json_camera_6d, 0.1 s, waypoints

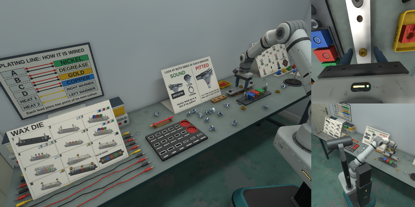R 643 -126 1295, 9 85 53, -47 -43 77, 64. Base. Camera 670, -9 -85 -53
{"arm": {"position": [0.643, -0.126, 1.295], "rotation": [-0.877, 0.316, -0.362, -0.473, -0.431, 0.769], "gripper": 0.064}, "base": [0.000, 0.000, 0.000]}

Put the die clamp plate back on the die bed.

{"arm": {"position": [0.643, -0.126, 1.294], "rotation": [-0.878, 0.313, -0.361, -0.470, -0.429, 0.771], "gripper": 0.030}, "base": [0.000, 0.000, 0.000]}
